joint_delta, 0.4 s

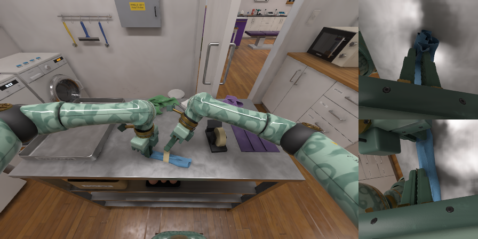R joints 76 22 -77 94 125 -83 19, 418 45 65, -32 57 -76, 85 -19 -49, 2. L joints 90 33 -97 107 119 -104 -4, 421 130 17, -13 5 -99, 92 -36 -14, 11. Torso joints 299. Base. Head 0 45. Camera 163 0 477, 71 0 -71, 0 -100 0

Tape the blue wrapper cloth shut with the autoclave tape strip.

R487492508450553482473501 L499500500500498501500500 B500500500 E500500
